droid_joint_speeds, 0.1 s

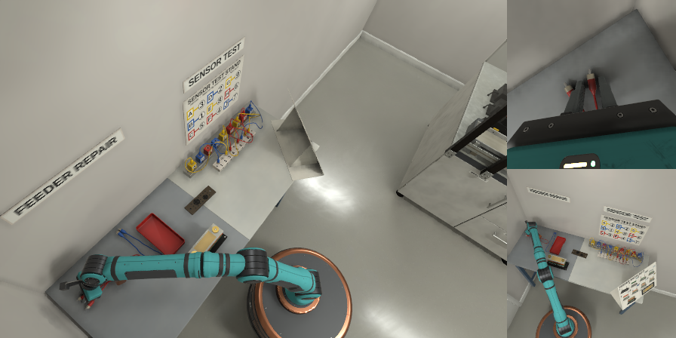R joints -42 33 63 18 60 141, 771 716 16, 13 47 -87, 96 -26 0, 27. Camera 302 538 1339, 22 -48 -85, -77 -62 15

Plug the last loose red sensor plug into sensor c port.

[0.00, 0.01, -0.01, 0.00, 0.01, 0.00, 1.00]
